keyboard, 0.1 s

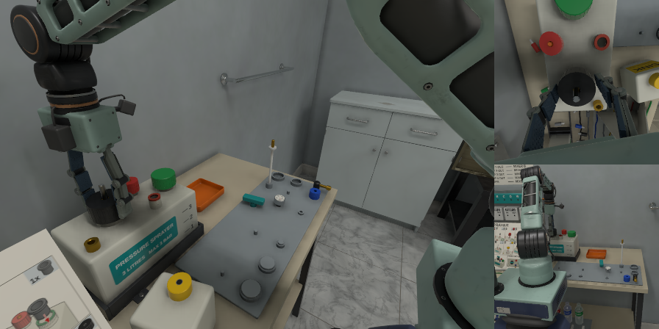R -261 288 369, 1 100 -1, 95 -1 -32, 73. Base. Camera 1232, 2 47 88, 100 -3 0

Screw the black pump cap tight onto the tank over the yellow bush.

> f1 q12
